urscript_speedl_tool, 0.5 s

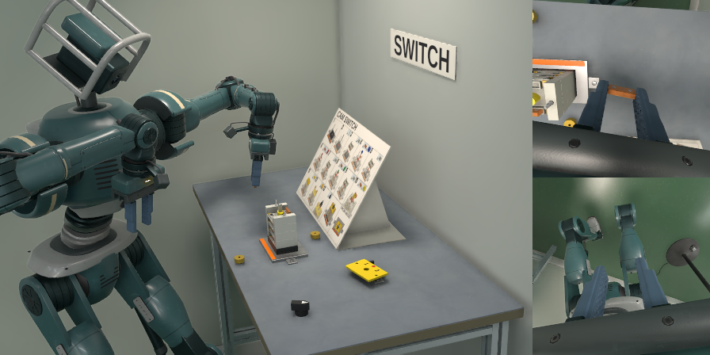R -309 563 1289, -14 99 9, -57 -1 -82, 33. L -72 631 1687, -17 99 -1, -8 0 100, 30. Base. Camera 1586, -2 35 94, 100 7 0

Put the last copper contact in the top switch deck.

speedl(in_tool([0.000, 0.000, 0.000, 0.00, 0.00, 0.00]), a=5) # right
rq_move(178) # right
speedl(in_tool([-0.048, -0.203, -0.040, 0.05, 0.00, -0.27]), a=5) # left
rq_move(255) # left
set_base([0.000, 0.000, 0.000])
